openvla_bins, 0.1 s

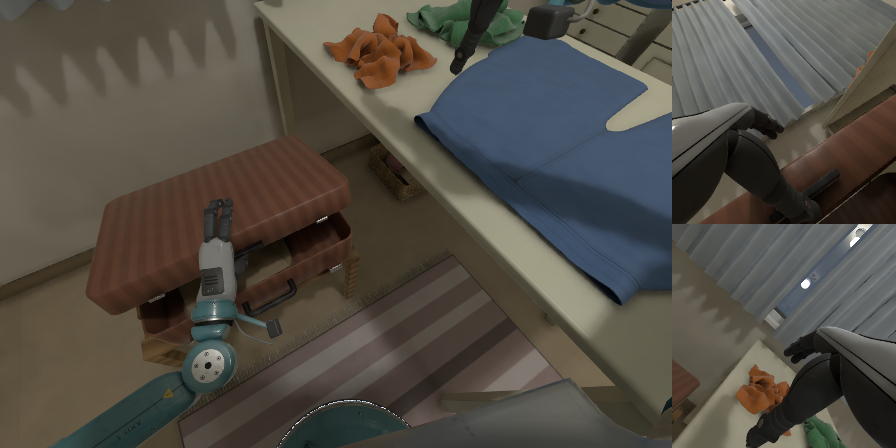R 132 -259 361, -25 10 96, -45 -89 -3, 96, tips 15 -12 123, 22 106 124, 4 106 125. L -187 16 522, -5 -49 87, 13 86 49, 96, tips 16 10 122, 21 -106 124, 4 -107 125. Base. Head -14 58. Camera 1124, 0 -53 -85

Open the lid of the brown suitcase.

128 128 128 128 128 128 255 128 128 128 128 128 128 128 128 128 125 120 123 121 130 127 255 128 128 128 128 128 128 128 128 128 128 128 128 128 128
